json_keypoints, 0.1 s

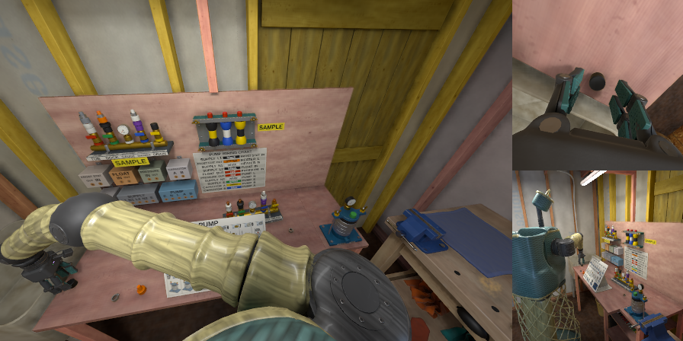R 902 211 52, -1 -1 -100, -90 43 0, 56. Base. Head -49 35. Camera 107 -66 822, 53 -62 -58, -76 -65 0
{"arm": {"points": [902.6, 212.2, 171.6, 936.5, 194.8, 51.5, 867.4, 227.3, 51.6]}, "base": [0.0, 0.0, 0.000], "head": [-0.859, 0.618]}

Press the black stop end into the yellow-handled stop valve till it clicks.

{"arm": {"points": [902.7, 209.2, 152.3, 936.5, 191.9, 32.2, 867.4, 224.4, 32.3]}, "head": [-0.858, 0.619]}
